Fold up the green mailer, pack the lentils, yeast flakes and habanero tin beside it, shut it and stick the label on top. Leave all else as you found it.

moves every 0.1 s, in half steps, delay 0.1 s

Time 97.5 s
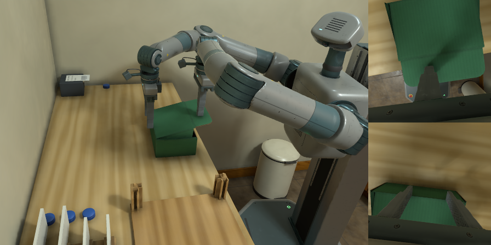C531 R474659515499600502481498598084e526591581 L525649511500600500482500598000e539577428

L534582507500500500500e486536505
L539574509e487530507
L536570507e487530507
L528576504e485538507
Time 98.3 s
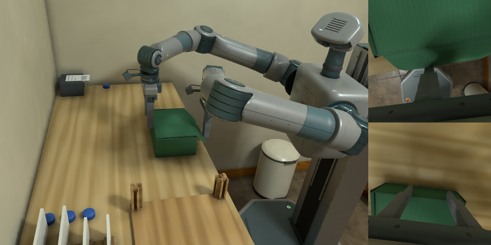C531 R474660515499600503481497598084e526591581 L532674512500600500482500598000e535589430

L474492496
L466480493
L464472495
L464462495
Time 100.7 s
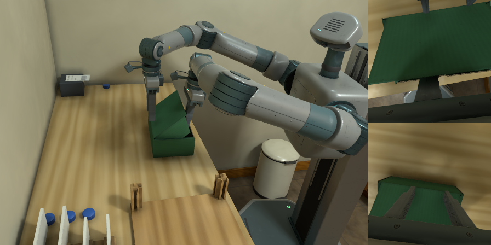C531 R477651516500600500481500598056e528587583 L511661508486599498482500598000e537582428

R573450546500498500500 L502498500500500502500
R573488540 L502498500499500512500
R564518527 L502498500496500524500
R547534514 L502496500494500532500
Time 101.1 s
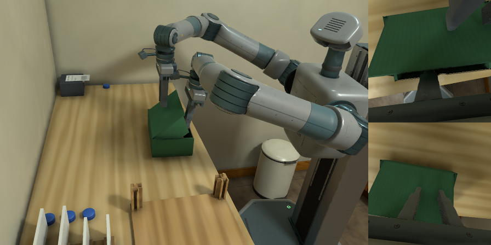C531 R489643523499600500480500598041e533580595 L511660508483598497482500598000e537582428

R533536509e501514518 L502494500494500532500
R524536506e499514512 L500492500496500524500
R518534503e496516506 L502492500
R512528501e496514504 L506482500
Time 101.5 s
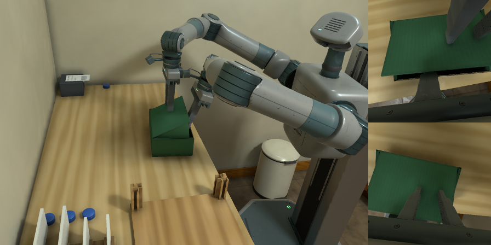C531 R494649525499600500480500598041e534582600 L512660509467594494482500598000e539577430

R508520499 L516470499
R508522501 L548454498
R510528501 L581446492e525452494
R510538501 L596448471
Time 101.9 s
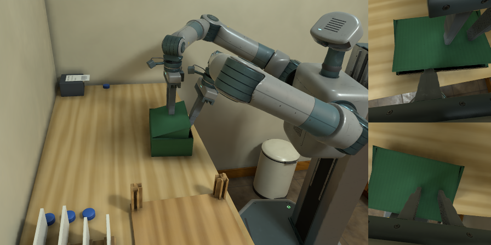C531 R495652525500600500480500598041e534583601 L516655509466594494482500598000e540574430

R510540501 L590456453
R506542500 L561474457
R504532500 L532486472
R502492500
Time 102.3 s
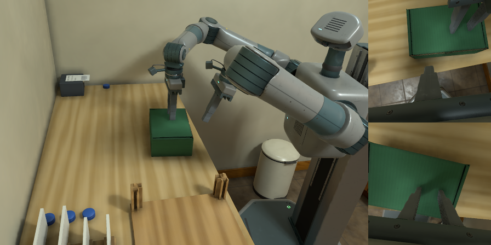C531 R496659525500600500480500598041e533586602 L529648503465594495482499598000e546566425

R502452500
R502446500
hold
hold
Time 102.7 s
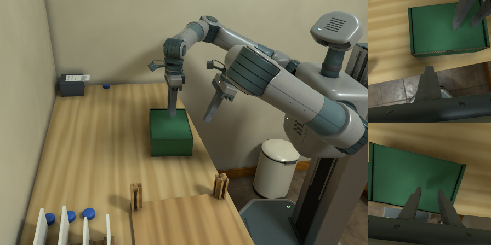C531 R496653525500600500480500598041e533585602 L530648502466594494482500598000e546566424

hold
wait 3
R502498500 L504498500
R502498502
hold
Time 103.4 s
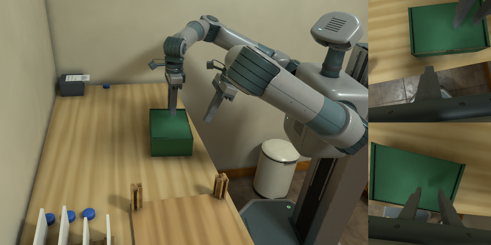C531 R496653525500600500480500598041e533584602 L530648502466594494482500598000e546566424

hold
hold
hold
R477498518494510506500 L481482491504502494500
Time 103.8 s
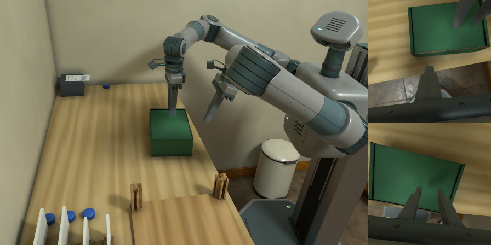C531 R496653525500600500480500598041e533584602 L530648502466594494482500598000e546565424

R451498540487522513497e516510549 L457466479511504491500
R419498568478536520500e528518578 L426456464517506485500
R402496581474542526500e533524589 L407460453521508482500
R389496592472546528500e537532591 L394472446524510480500
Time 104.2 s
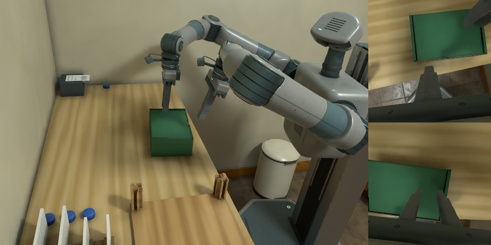C531 R487653533492599493494507600038e536585609 L522643498472596501484494599000e547568416

R386496596472548530500 L390484444524510480500
R384496598472550530500 L400494448521510484500
R386492598472550530500 L415498455519508487500
R386492600472548530500 L448498472
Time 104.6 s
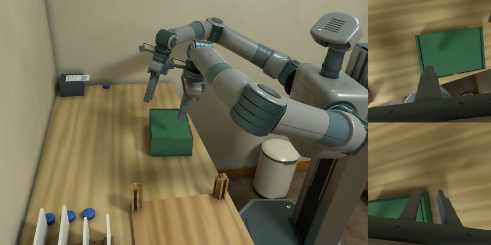C531 R467652549472594481519525595038e542591624 L504641489485598516489483598000e547580402

R386492600472548530500
R386492602472548530500e521534540
R388492602472550530500 L502498498500500500500
R386490602472550530500 L502498498
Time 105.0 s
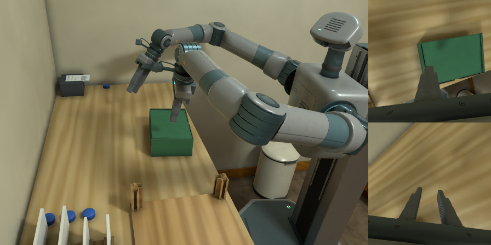C531 R447651566451584477539545580038e547598634 L499640487487597519490479597000e547584399

R386492602472550530500
R386494602472550530500
R388498604474550530500
R390502604474550530500
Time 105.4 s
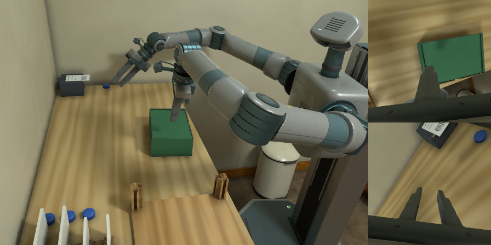C531 R427651584431570482551564557038e549603637 L499640487487597520490479597000e547584399

R390506602473548532497
R390510602472550532500
R394512602472548530500
R405510591476544526500
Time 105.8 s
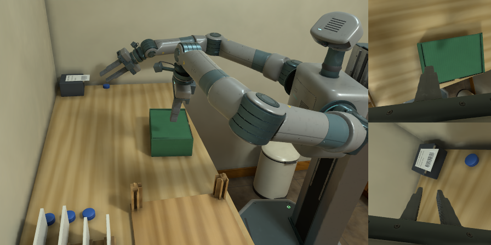C531 R408652603417555494551581530035e546611635 L499640487487597520490479597000e547584399

R422508576480536523500
R452504547487524515500
hold
hold
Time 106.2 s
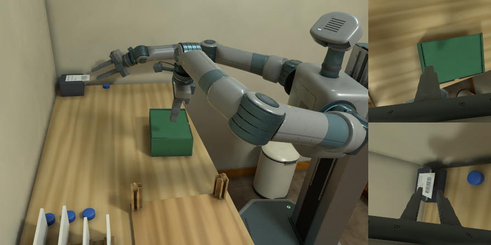C531 R395654616411545504545588511035e540618628 L499641487487597520490479597000e547584399

R500494496
hold
hold
R474510498502502502500
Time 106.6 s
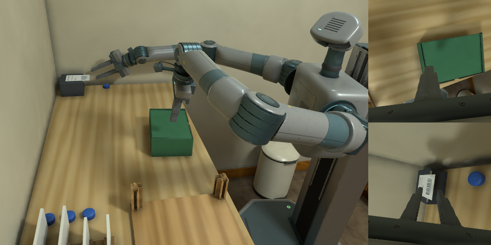C531 R395654616411545505545589510035e540619627 L499640487487597520490479597000e547584399

R448520500
R434528499
R442524502
R468510502
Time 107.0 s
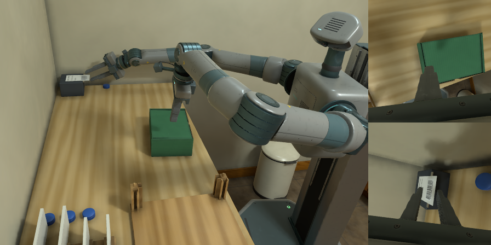C531 R386658616410544506544589510035e534622617 L499641487487597519490479597000e547584399

R492498501500502502495
R506488500
R512484501
hold
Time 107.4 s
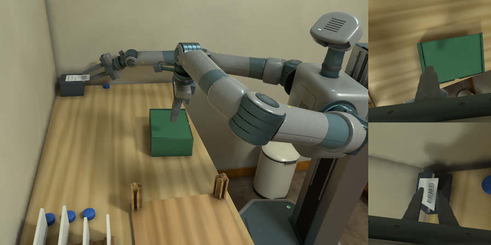C531 R383658617410543506544589510030e529624607 L499640487487597520490479597000e547584399

hold
R506496496
R506496496502500500484
hold
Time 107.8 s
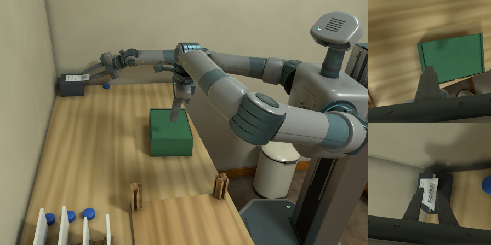C531 R383658617410543506544589510029e530623609 L499640487487597520490479597000e547584399

hold
R506496496500500500500
R506496496500500500486
hold
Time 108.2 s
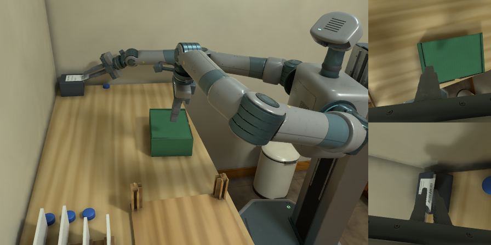C531 R383657617410544507544589510001e530623609 L499640487487597520490479597000e547584399

R506492496
R502472496
R500448496
R502424496
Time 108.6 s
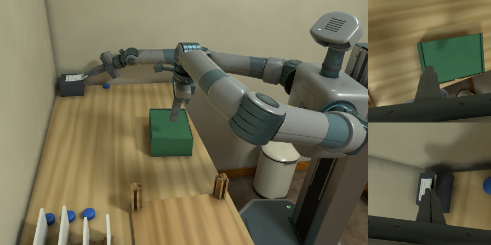C531 R383655617410544507544589511000e530622609 L499640487487597520490479597000e547584399

R510414497
R516414499
R518426501
R514452499
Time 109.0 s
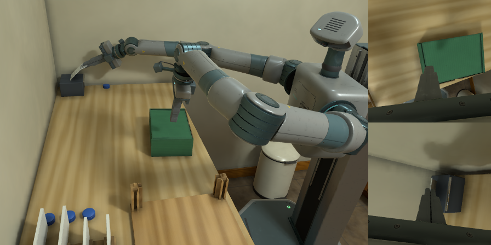C531 R384642617410544507544589510000e530616609 L499640487487597520490479597000e547584399

hold
hold
R506496498
hold
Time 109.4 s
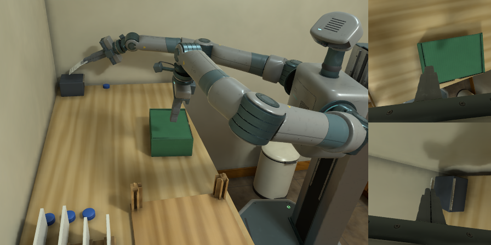C531 R385638617410544507544589510000e531612611 L499640487487597520490479597000e547584399

hold
hold
hold
R506496496
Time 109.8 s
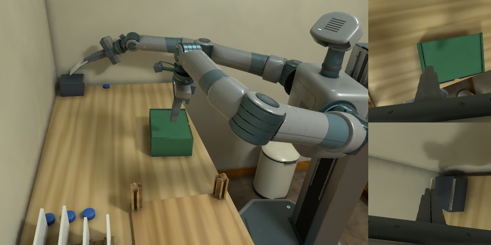C531 R385638617410544507544589510000e531612611 L499640487487597520490479597000e547584399

R508496495
hold
hold
R506496496
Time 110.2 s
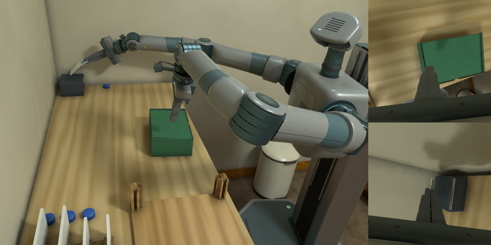C531 R385638617410544507544589510000e531612612 L499640487487597520490479597000e547584399

hold
hold
R528494474500490500500
R554490448500480500500e539486573
R584488422500468500500
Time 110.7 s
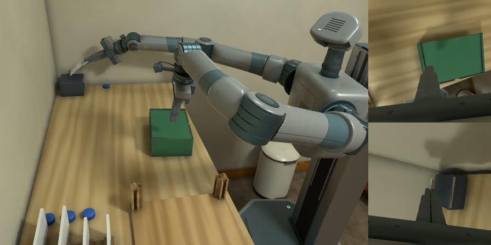C531 R387638614410544504544589512000e532612614 L499641487487597520490479597000e547584399

R601488405500462500500
R612488392500456500500
R619488385500452500500
R623488381498450498500
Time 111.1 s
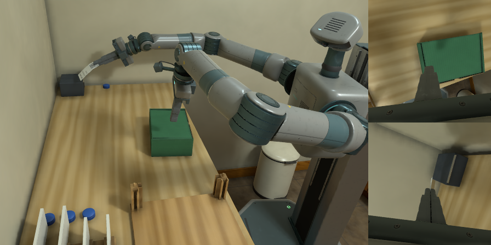C531 R403636599411543485540589521000e543609632 L499640487487597520490479597000e547584399

R626490379498450498500
R626492379500450498500e547506548
R628496379500450500500e539506539
R628498379500448500500
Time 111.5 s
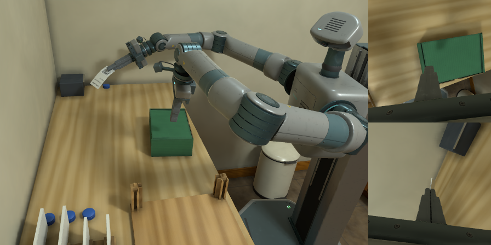C531 R423635579419544461533589531000e553610643 L499640487487597520490479597000e547584399

R629500379500448500500
R629498381500450498500
R629498381500450498500
R631498384500450498500
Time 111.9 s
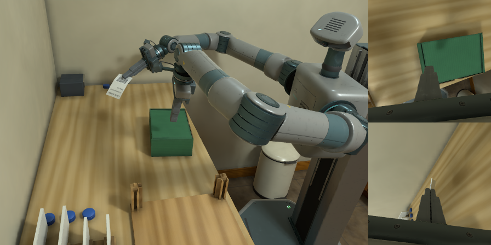C531 R445635560433544440523589540000e559612649 L499640487487597520490479597000e547584399

R631498384498448500500e498520500
R631498384498448500500
R631498386500450500500
R633498386500450500500
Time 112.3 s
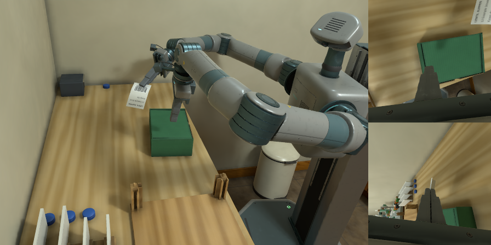C531 R466635540453544423511589544000e560614650 L499640487487597520490479597000e547584399

R633498386500450500500
R622498397500454500500
R607498412500460500500e468516472
R575498439500472500500e476508478 Le498500504
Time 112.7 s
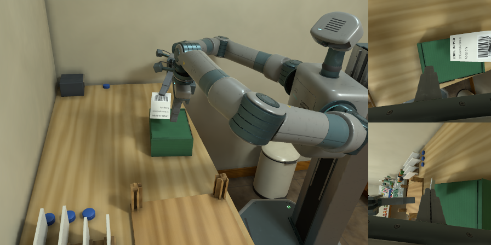C531 R488635522476544414498589546000e557617647 L499640487487597520490479597000e547584399

R543498467e485506487
Re493504491
hold
R502500498500498500500
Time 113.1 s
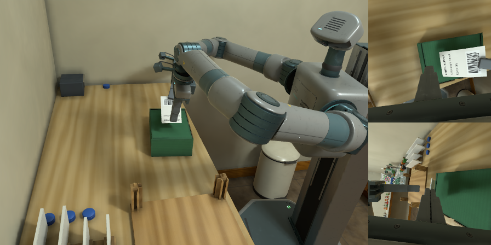C531 R495635517484544412494589546000e554618645 L499640487487597520490479597000e547584399

hold
hold
R503524492 L494522548
R501550492 L489546591e456514579
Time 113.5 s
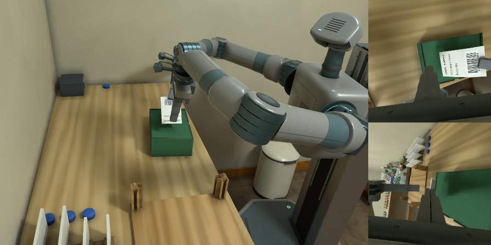C531 R495635516485544412494589546000e554618644 L499640487487597520490479597000e547584399

R499570508 L486570609500502500500e449524592
R496570530 L489572589
R497562538 L496552552
R500554532 L500528522
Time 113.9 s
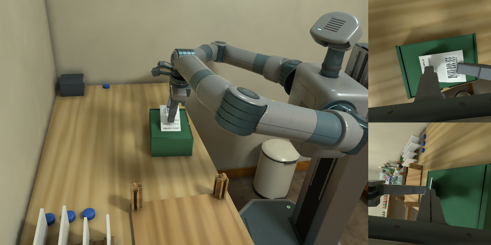C531 R494646519485544412494589545000e555623645 L496652503488597519490480597000e540587412

R500548522 L502522504
R501542514 L502530498
R499528508 L502536498
L500532498
